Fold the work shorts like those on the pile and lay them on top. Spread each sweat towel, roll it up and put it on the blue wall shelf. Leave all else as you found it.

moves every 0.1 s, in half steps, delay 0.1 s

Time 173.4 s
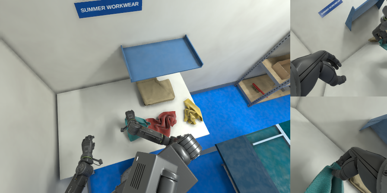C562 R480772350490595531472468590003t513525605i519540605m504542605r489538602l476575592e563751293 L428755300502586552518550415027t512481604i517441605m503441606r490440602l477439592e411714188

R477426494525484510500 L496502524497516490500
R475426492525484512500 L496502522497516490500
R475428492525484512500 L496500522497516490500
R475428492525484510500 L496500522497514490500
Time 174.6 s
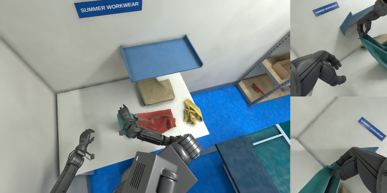C562 R469746348471579554462439569003t514526604i519541605m504542605r489538602l476575592e562751294 L426756309522585548507547412027t512481604i517441605m503441606r490440602l477439592e404706199

hold
hold
hold
hold
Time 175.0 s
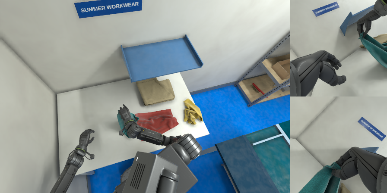C562 R469746348470579554462439569003t514526605i519541605m504542605r489538602l476575592e562751294 L426756309522585547507547412027t512481604i517441605m503441606r490440602l477439592e403706199

hold
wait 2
L516508495498502502500t500496501i500503501m500505500r500504500l500504500
L531520488498506504500r500505500l500505500
L553534480496508506500t500495500i500504500m500506500r500505500
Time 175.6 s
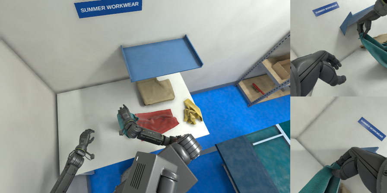C562 R469746348470579554462439569003t514526605i519541605m504542605r489538602l476575592e562751294 L427756309522586547506547412024t512479605i517442605m503443606r490442602l477441592e404707199

L568546475495510508500t500494498i500504499m500502499r500504500l500503500
L580552474495512510500t502483494i500510497m500505498
L586552476495514510500t500497500i500501500m500501500
L591550479495514510500t501491497i500504499m500503499
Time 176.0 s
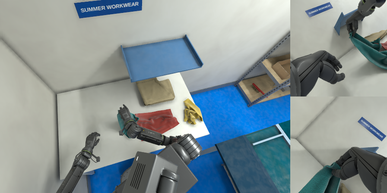C562 R469746348470579554462439569003t514526605i519541605m504542605r489538602l476575592e562751294 L437764305520588544499545411005t513467602i517450604m503449604r490447602l477445592e408714198

L591548483493514511500t502484493i500508497m500505498
L593544489493514511500t499506502i500499501m500499501
L596542497493514513500
L599538507493514513500
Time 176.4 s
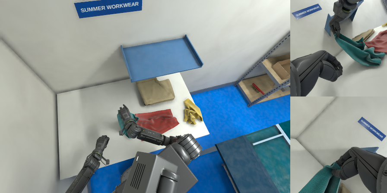C562 R469746348470579554463439569003t514526605i519541605m504542605r489538602l476575592e562751294 L452772302518590539489541409002t513465602i517450604m503450604r490447602l477445592e412721200

L599532515493516511500
L600526521495516510500
L600522525497516510500e529540566
L600518527497516508500e533538570
